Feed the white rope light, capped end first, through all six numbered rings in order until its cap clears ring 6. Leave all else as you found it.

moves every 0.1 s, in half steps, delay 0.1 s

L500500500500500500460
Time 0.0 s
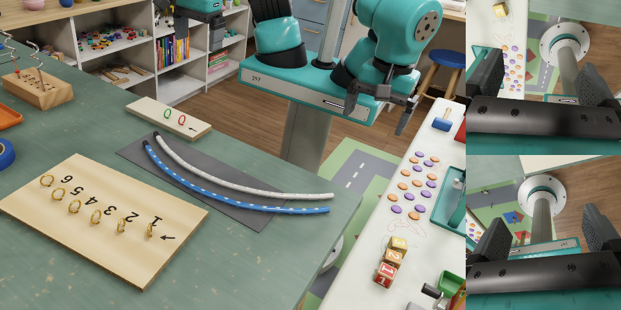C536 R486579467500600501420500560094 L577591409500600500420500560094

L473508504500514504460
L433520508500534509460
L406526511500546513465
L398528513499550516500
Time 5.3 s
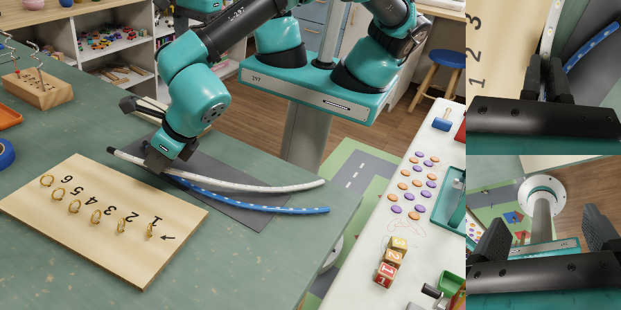C536 R486579467500600501420500560094 L475618392452587510520500598012

L576500426499472498500
L580498431499474498500
L583502432500474500500
L584504434500474500500
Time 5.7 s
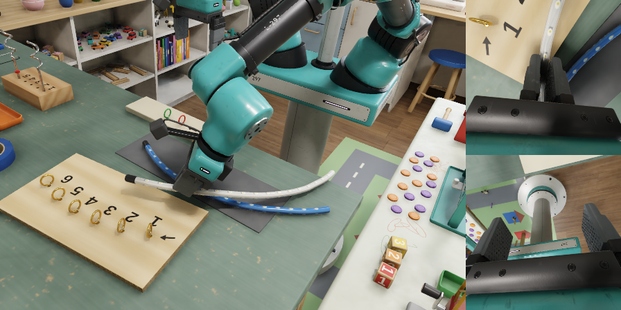C536 R486579467500600501420500560094 L492618377451587500501500600012

L582510439500476500500
L577514448499478498500
L565522456500482496500
L535528477499490494500
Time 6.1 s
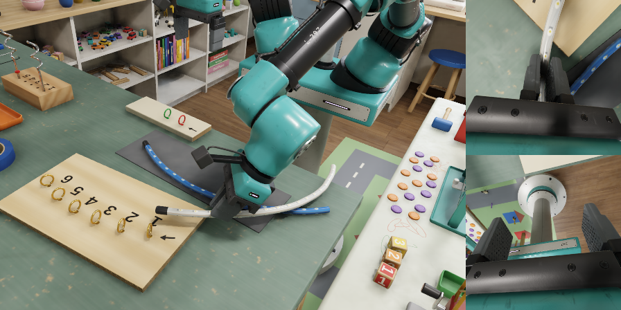C536 R486579467500600501420500560094 L507622366453588493486500599012

L512532492501498493500
L498520501
hold
hold
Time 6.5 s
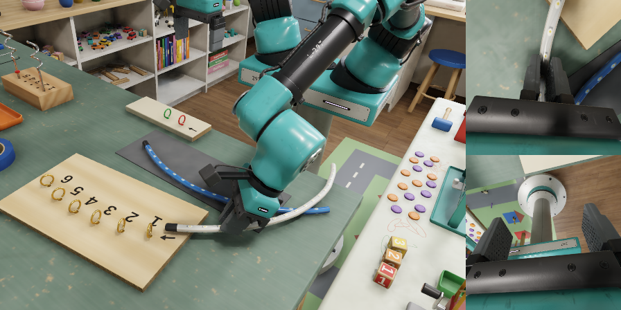C536 R486579467500600501420500560094 L508625366456589494486500599012

L498498501500498500500
L489494501500488500500
L481490502500482500500
L486492502500486500500
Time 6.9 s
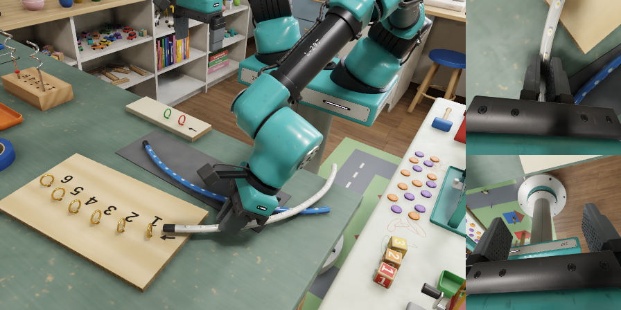C536 R486579467500600501420500560094 L505624366456589490478500597012

hold
hold
hold
L496500500500502500500
L490498498500504500500
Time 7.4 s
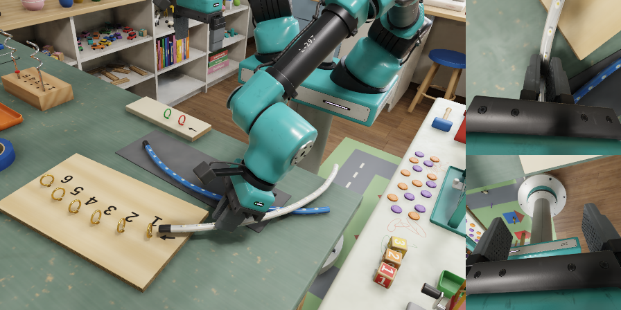C536 R486579467500600501420500560094 L505624366456589490476500597012

L483498497500506500500
L478500495500508500500
L475500494500510500500
L477498493500508500500
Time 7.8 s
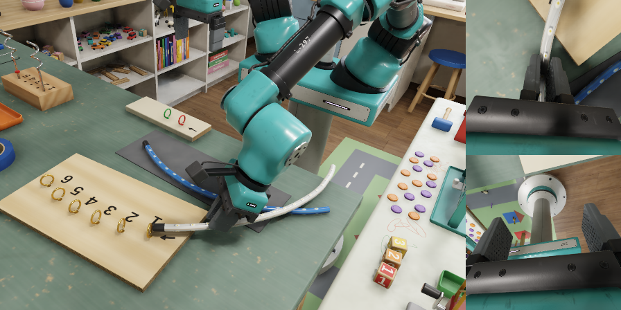C536 R486579467500600501420500560094 L500624365456590492482500598012

L483500497
L491500500498502501500
R500500500
hold
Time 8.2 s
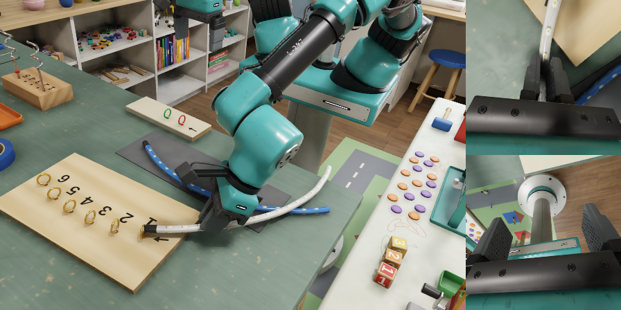C536 R486579467500600501420500560094 L498624365456590493484500599012

hold
L514504493500494500500
L529508486500490500500
L523506489501492502500
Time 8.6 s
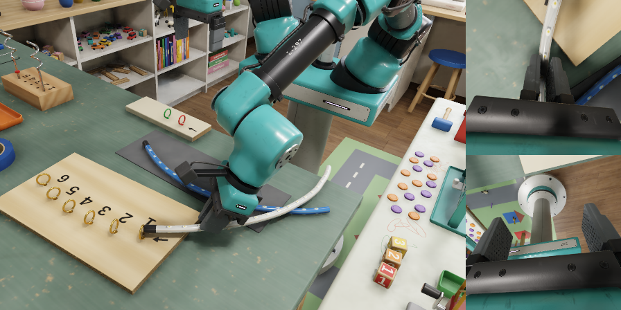C536 R486579467500600501420500560094 L501625363456590491481500598012

hold
hold
L490500498499502498500
L480502496500506500500
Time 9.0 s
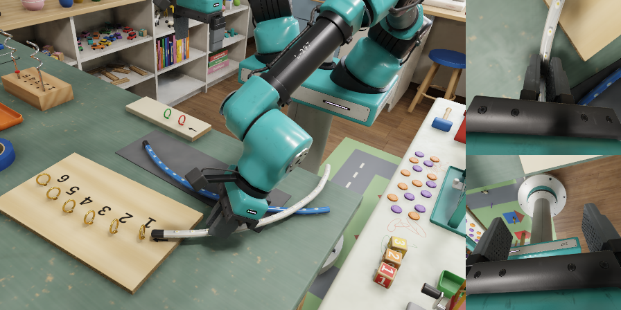C536 R486579467500600501420500560094 L502625363456589491480500598012

L476502496500508500500
L475500494500508500500
L473500495500510500500
L476500496500510500500
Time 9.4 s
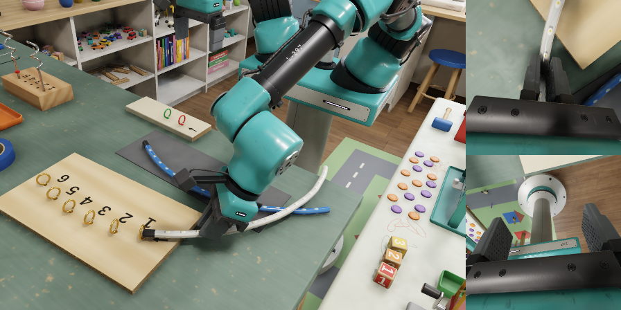C536 R486579467500600501420500560094 L496625362456590494486500599012

L486500498
hold
hold
hold
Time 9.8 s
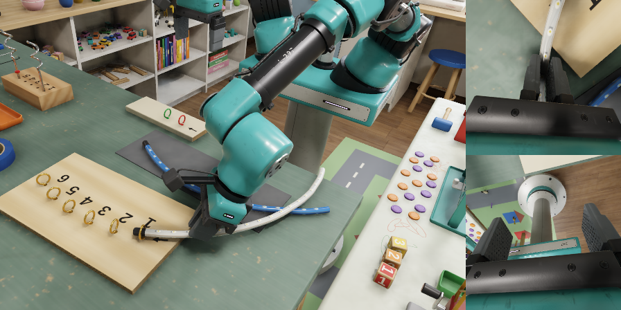C536 R486579467500600501420500560094 L494625361456590495489500599012

L483498497500506500500
L464498495500512500500
L455502495500516500500
L457502494499516503500
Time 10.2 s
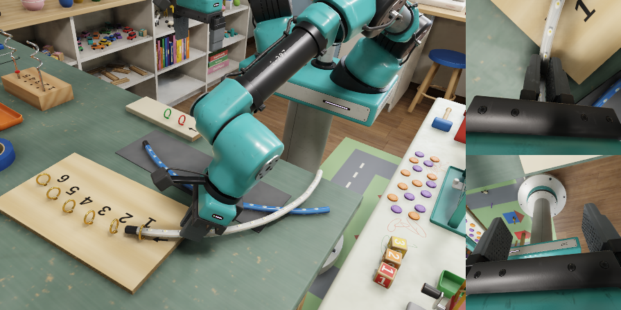C536 R486579467500600501420500560094 L488625360456590498496500600012

L462500498499512503500
L471498498500510500500
L482500500
hold
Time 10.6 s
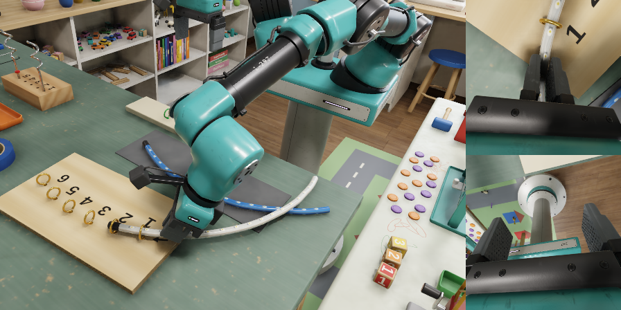C536 R486579467500600501420500560094 L482625360456590502503500600012

hold
hold
L491500500496504502500
L480500500494508501500
L476500500491508500500
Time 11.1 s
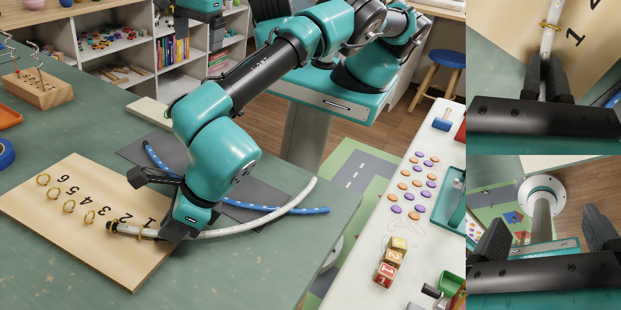C536 R486579467500600501420500560094 L481625360455589501505502600012

L478500500491508500518
L487500500
hold
hold
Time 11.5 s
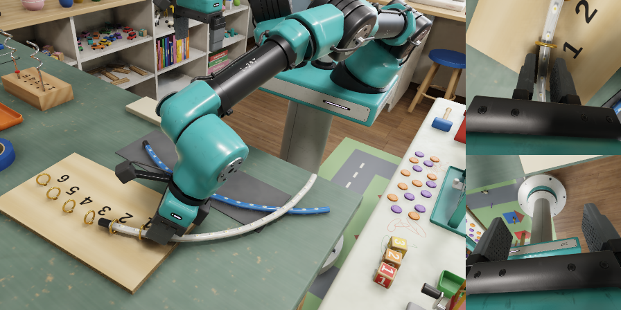C536 R486579467500600501420500560094 L477625360455589499510506599030

L500498500
L504484500
L513472500504498498510
L537480498506486495500
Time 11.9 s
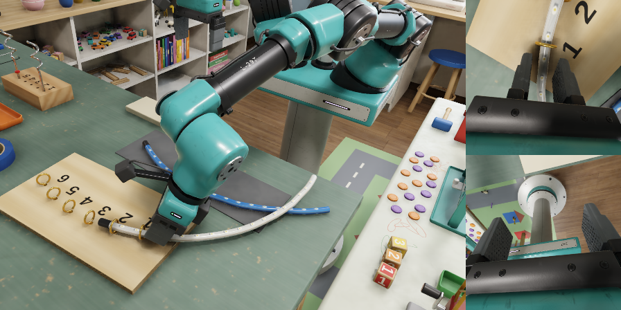C536 R486579467500600501420500560094 L478622360456590500509505599030

L559496499507472492500
L573500501506464490500
L580502504506464490500
L589500511504464494500
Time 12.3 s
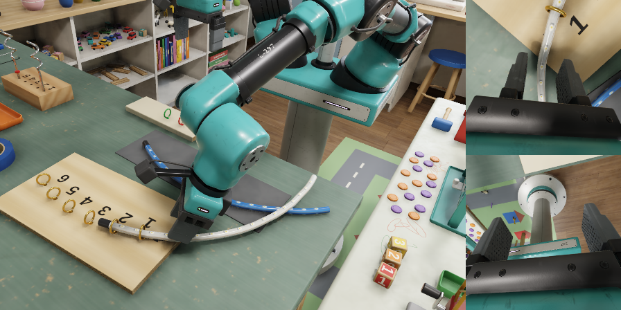C536 R486579467500600501420500560094 L493622360462592494485500599040

L598500520501464497500
L604498528499462498500
L602500533499462498500
L584500538500468500500
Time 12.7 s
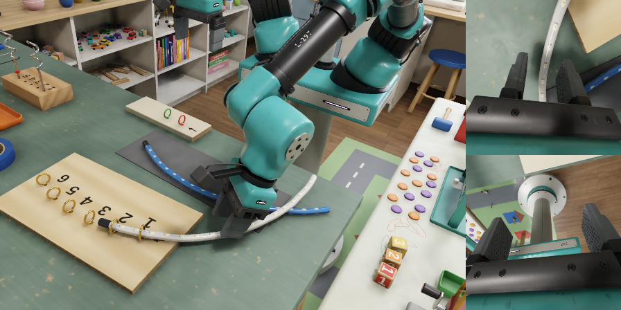C536 R486579467500600501420500560094 L512621365465593485462501592040

L573502536502472499500
L563502534502476499500
L555500532500478500500
L545500530500480500500
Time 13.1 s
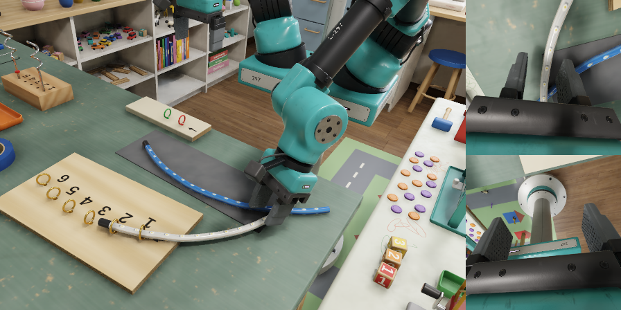C536 R486579467500600501420500560094 L527621372469593479444500583040

L541500531500482500500
L541502531500482500500
L544502537500480500500
L547500542501478502500
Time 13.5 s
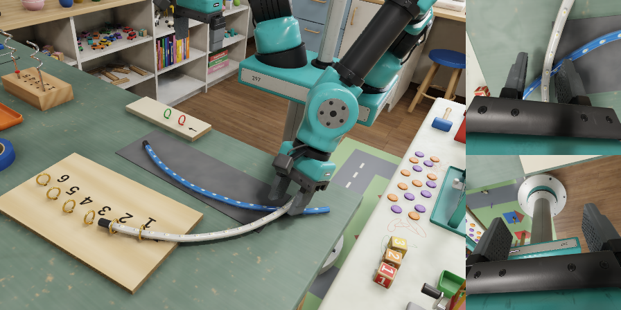C536 R486579467500600501420500560094 L537622380474593474432501573040

L548500546501478502500
L537500536501482502500
L518500516
L504502503500498500500
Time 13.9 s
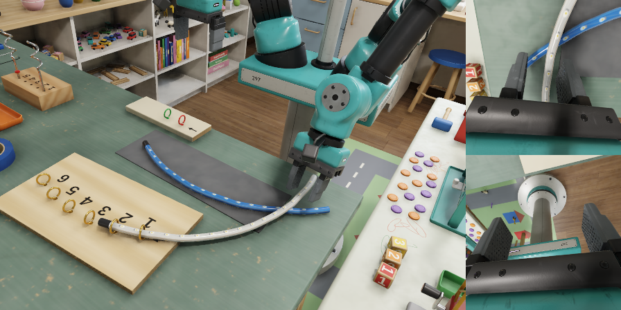C536 R486579467500600501420500560094 L545621388476593471423500564040

hold
hold
L499508516496496502492
L498516529494492505500
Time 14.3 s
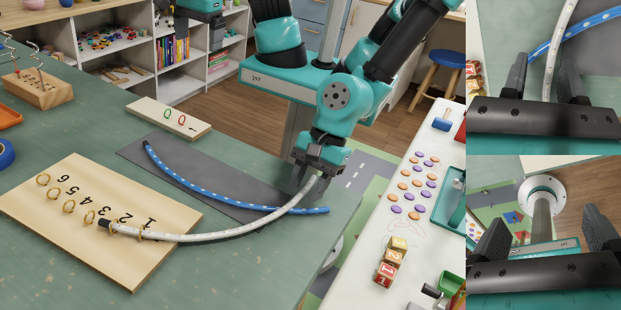C536 R486579467500600501420500560094 L545622388476593471423500563040

L499518525494494505500
L499518516497496504500
L499518507
L501516502
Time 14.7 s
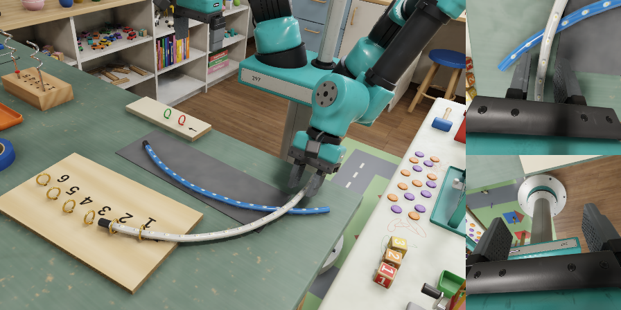C536 R486579467500600501420500560094 L545626393475591466420500560032

L502510499
hold
hold
L500500500500500500468
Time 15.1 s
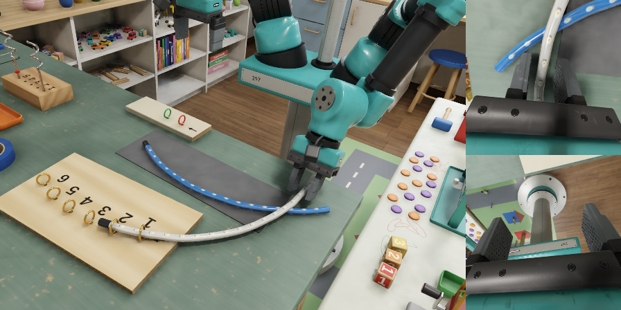C536 R486579467500600501420500560094 L545627393475591466420500560032

hold
hold
hold
hold
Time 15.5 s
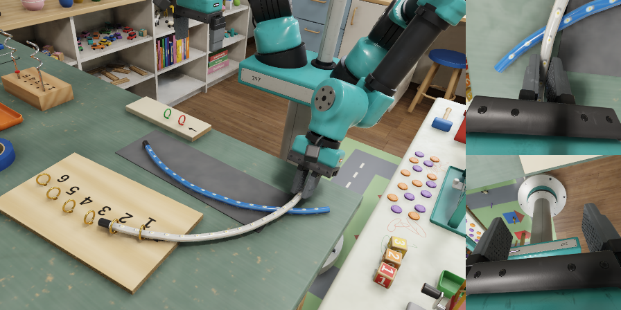C536 R486579467500600501420500560094 L545627393475591466420500560012

hold
L499500498
L499494494503500496500
L500488487505500496500
L501484484506502495500
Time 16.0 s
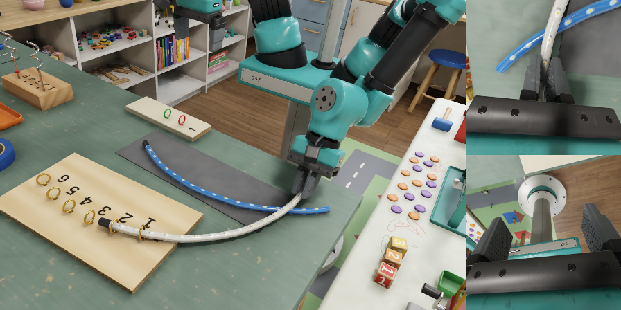C536 R486579467500600501420500560094 L545626391476592468420500560012

L499484485506502495500
L490488485505504496500
L484494481502508499500
L481498478500510500500
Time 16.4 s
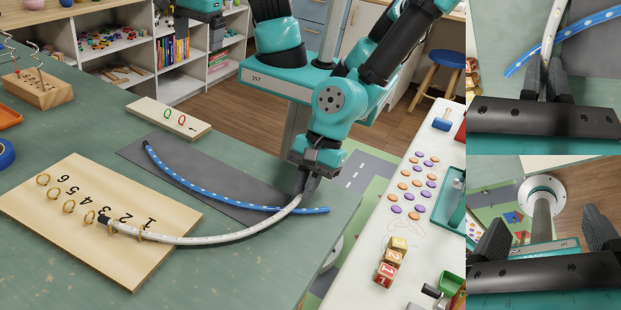C536 R486579467500600501420500560094 L543624387477593473423500564012

L481500478500510500500
L480500481500510500500
L482500482498508501500
L488500488
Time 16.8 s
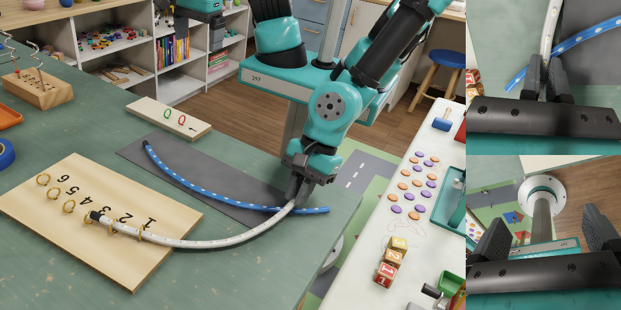C536 R486579467500600501420500560094 L539624383476593474427500568012

L496500495500502500500
hold
hold
L510490517498494501500
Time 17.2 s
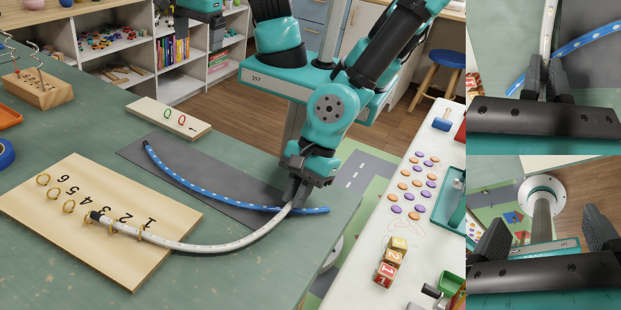C536 R486579467500600501420500560094 L539624383476593474427500569012

L518482533496490502500
L515486526497494504500
hold
hold
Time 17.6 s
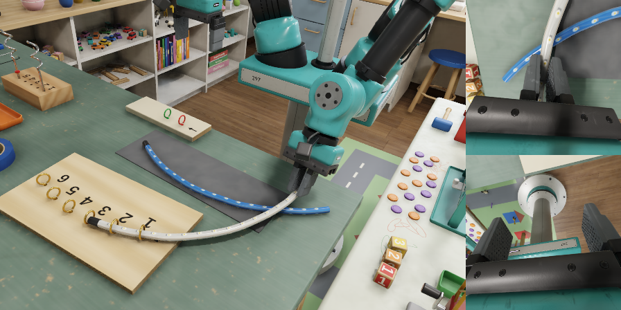C536 R486579467500600501420500560094 L542622388475593472424500565012

hold
L495500494500502500500
L490500487500506500500
L483500484500508500500
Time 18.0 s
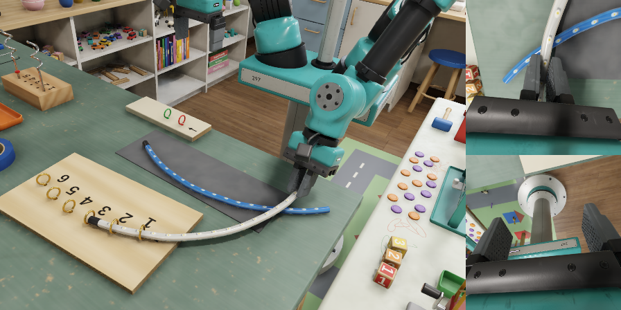C536 R486579467500600501420500560094 L540622386475593472426500567012

L483500484500508500500
L489500490
hold
hold
